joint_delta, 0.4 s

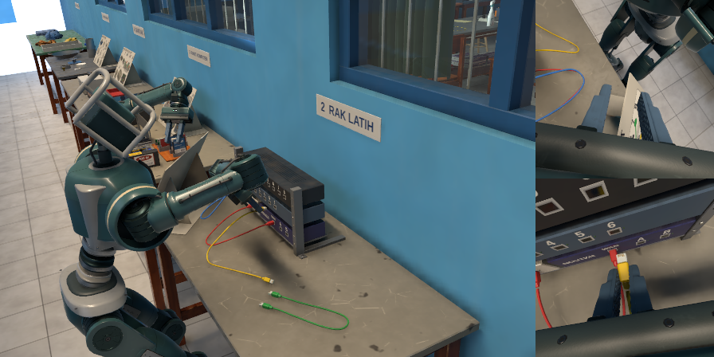R joints 109 19 -112 111 65 -75 105, 491 -46 924, 57 -6 -82, -11 -99 0, 12. L joints 127 63 -103 99 152 -109 -85, 320 246 1135, -46 -45 -76, -70 71 1, 34. Torso joints 330. Base. Camera -235 -1445 1742, 44 80 -41, 86 -51 -7

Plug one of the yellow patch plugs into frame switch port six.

R494504492469490532454488 B500500500
